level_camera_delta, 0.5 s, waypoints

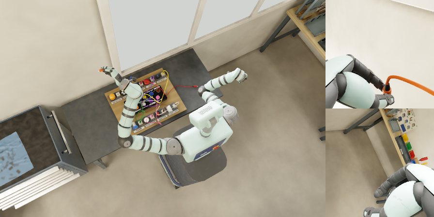R 726 1635 816, 16 97 -20, 79 0 61, 11, tips 13 23 104, 13 55 105, 5 37 62. L -226 1159 618, -86 29 41, 21 95 -23, 2, tips 14 -30 105, 13 -50 106, 6 -38 52. Base. Camera 2694, 7 94 33, 100 -7 0

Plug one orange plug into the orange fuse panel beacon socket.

R499499499500500500500t500500500i499501500m500500500 L499500499500500500498t501488496i502512496m500500500 B473630500
